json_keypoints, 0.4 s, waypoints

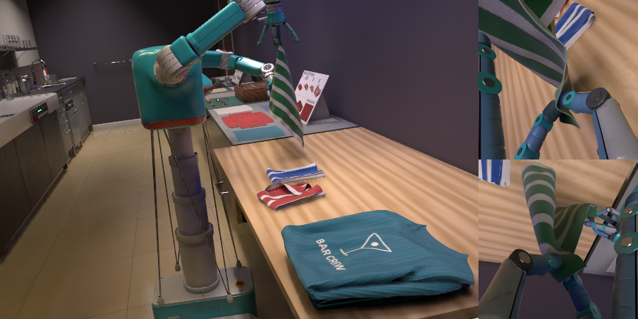R 449 3 1291, 7 13 -99, 40 90 15, 0, tips 0 -4 119, 83 0 119, 0 4 120, -79 0 121. L 460 149 1034, 6 -86 -51, -100 -6 -2, 0, tips 0 8 121, 83 0 119, 0 -3 118, -76 0 122. Base. Camera 151 -1790 1357, 5 96 -29, 99 -8 -11
{"right": {"points": [440.2, -13.0, 1409.9, 444.7, -6.1, 1289.8, 452.7, 12.0, 1292.8], "thumb": [0.0, -4.0, 119.1], "index": [82.7, 0.0, 119.0], "middle": [0.0, 3.9, 119.9], "ring": [-79.0, 0.0, 120.7]}, "left": {"points": [453.0, 251.6, 1094.9, 450.3, 148.1, 1033.4, 470.2, 149.3, 1033.8], "thumb": [0.0, 7.8, 120.5], "index": [83.3, 0.0, 118.7], "middle": [0.0, -3.3, 117.6], "ring": [-75.8, 0.0, 121.9]}, "base": [0.0, 0.0, 0.000]}

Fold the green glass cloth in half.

{"right": {"points": [424.0, -20.0, 1400.0, 430.3, -15.0, 1279.8, 433.9, 5.0, 1282.6], "thumb": [0.0, 16.2, 101.9], "index": [85.3, 0.0, 117.0], "middle": [0.0, -26.9, 89.6], "ring": [-79.2, 0.0, 120.6]}, "left": {"points": [472.9, 269.2, 1121.1, 455.9, 176.1, 1046.7, 475.9, 174.3, 1047.0], "thumb": [0.0, -14.7, 103.0], "index": [85.2, 0.0, 118.1], "middle": [0.0, 23.3, 92.2], "ring": [-75.4, 0.0, 122.1]}, "base": [0.0, 0.0, 0.001]}
